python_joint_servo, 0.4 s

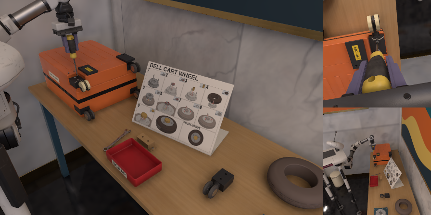R joints -55 111 70 81 70 112 81, 747 96 345, -1 -1 -100, -90 43 0, 33. Torso joints 562. Base. Camera -142 -635 745, 79 28 -55, 33 -94 0
arm.servo_j([-0.965, 1.942, 1.220, 1.422, 1.220, 1.952, 1.419])
arm.gripper.move(0.033)
torso.move(0.562)
base.move(0.000, 0.000, 0.000)

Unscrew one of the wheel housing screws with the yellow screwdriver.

arm.servo_j([-0.967, 1.918, 1.213, 1.444, 1.241, 1.949, 1.946])
arm.gripper.move(0.000)
